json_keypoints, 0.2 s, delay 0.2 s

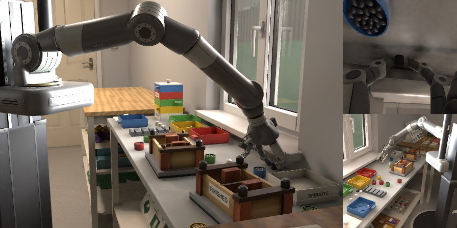R 743 405 785, 26 37 -89, -81 59 0, 31, tips 0 -28 176, 30 123 158, 0 26 178, -30 127 155. Base. Camera 957 -800 1176, -45 87 -18, 89 46 0
{"arm": {"points": [711.0, 360.5, 891.5, 763.5, 389.6, 784.5, 722.1, 419.9, 784.7], "thumb": [0.0, -28.1, 175.8], "index": [30.3, 123.4, 158.1], "middle": [0.0, 26.4, 178.3], "ring": [-30.3, 126.5, 155.3]}, "base": [0.0, 0.0, 0.000]}

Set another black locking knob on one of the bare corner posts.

{"arm": {"points": [711.2, 360.1, 890.5, 752.0, 397.8, 783.5, 733.6, 411.2, 783.6], "thumb": [0.0, -14.3, 173.7], "index": [30.3, 126.3, 155.1], "middle": [0.0, 12.3, 174.4], "ring": [-30.3, 128.6, 153.1]}, "base": [0.1, 0.0, 0.000]}
